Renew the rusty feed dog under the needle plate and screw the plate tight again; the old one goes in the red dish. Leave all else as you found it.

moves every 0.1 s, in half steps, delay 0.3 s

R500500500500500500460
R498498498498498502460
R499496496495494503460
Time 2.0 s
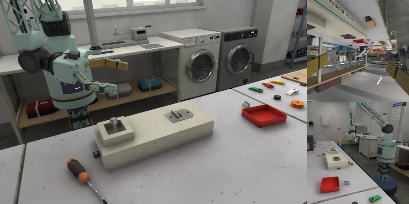C526 R468560437597523493510488599176e384423450

R499494496491488506460
R499494496486482512460
R497494495483478517460
R497496495480476521460
R498496498478474522460
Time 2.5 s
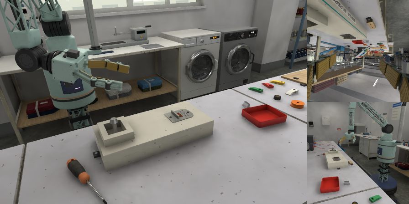C526 R468560436597526498504493600135e383421451

R498496498476474522460
R499496496476476522462
R499496496476478522500
R498496498476478522500
R498496498474478522500
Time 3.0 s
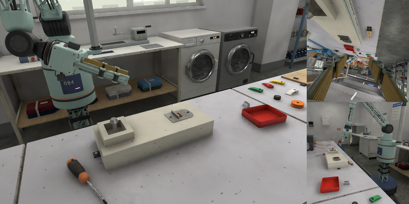C526 R467558435589544513480512597066e383411460

R498498498473480524500
R498496498473480524500
R500496498473480524500
R499496496474480522500
R498498498474478522500
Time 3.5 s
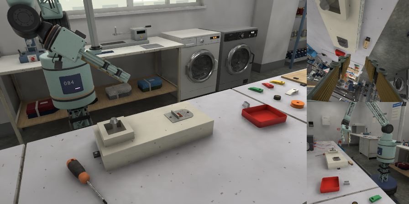C526 R466558435575563517458527586050e386401471

R499496496474478522500
R499496496474480522500
R498496498472480521500
R498498498472480521500
R500498498472480519500
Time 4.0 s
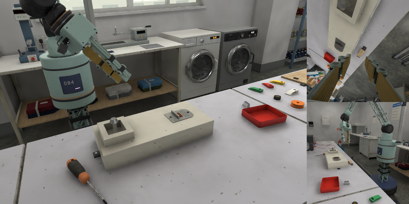C526 R466557434560578515438535570050e391393483

R498496498472480519500
R496496497472478519500
R499496496471478517500
R499496496471478517500
R499496496471478517500
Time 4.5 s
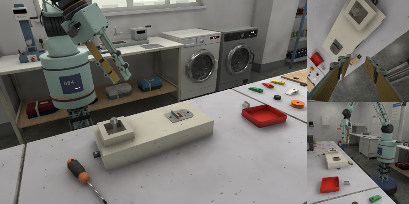C526 R466556432542591502418537544050e396387494

R497494495471478515500
R496496497471476513500
R498496498471476513500
R499496496472476511500
R499496494472476511500
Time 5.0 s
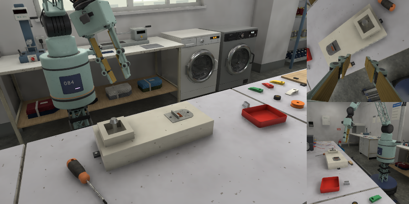C526 R465555431531594485407533516050e400382504

R497496495472474509500
R499496496472474509500
R494498497472474509500
R497496495472474509500
R495496495472474509500
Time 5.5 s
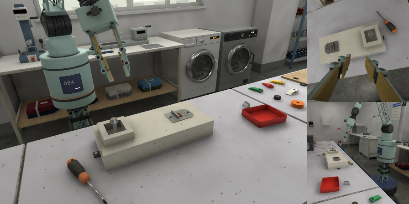C526 R465553430528591468404524485050e402380511

R495496493472474509500
R497494493474476508500
R495494493475476506500
R497494493479480504500
R499494494486488501500
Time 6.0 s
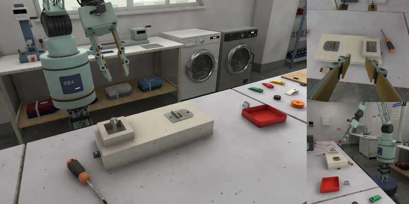C526 R464552429530583453410509457050e403379514

R499496496494494501500
hold
hold
hold
R495504491500502500500
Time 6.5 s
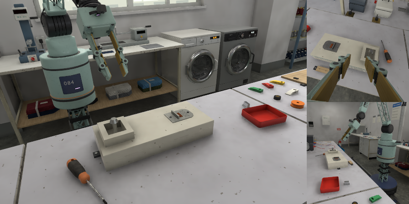C526 R464550427535577446416500445050e403379513

R489512480
R479524460500502500500
R465532443500502502500
R456538429500500502500
R449538420498496502500
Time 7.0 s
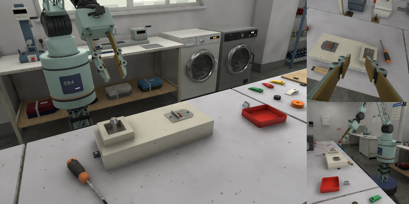C526 R462552424534577446416500446050e403380511

R444538415498494500500
R444540415498494500500
R446538415496492499500
R448540416496492499500
R448544416496492499500
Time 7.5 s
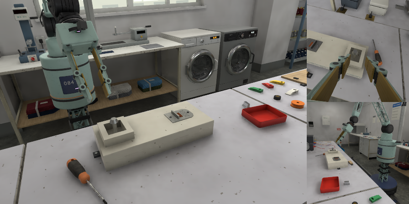C526 R449562404535577447417499444050e399388494

R452548416498492498500
R459558420498490498500
R468566427498488500500
R484570442500490500500
R497566459500494500500
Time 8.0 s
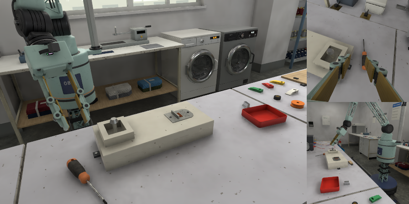C526 R436574382541576450423500436050e388400472

R506550477500498500500
R508534489
R505514497
hold
hold
